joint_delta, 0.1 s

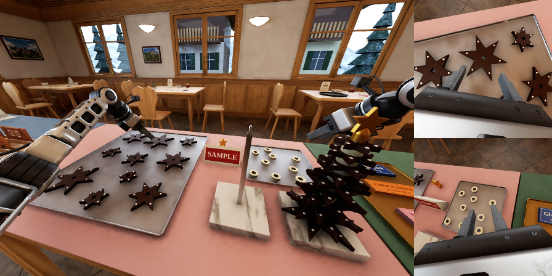R joints 132 54 -123 99 101 -47 18, 566 -230 951, 62 29 -73, 42 -91 0, 35. L joints 73 46 -38 56 73 -86 -31, 624 405 867, 47 -27 -84, -50 -86 0, 74. Torso joints 228. Base. Camera 129 19 1131, 87 19 -45, 21 -98 0

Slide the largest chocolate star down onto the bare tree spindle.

R432484501497397515612500 L500499500497500501498500 B500500500
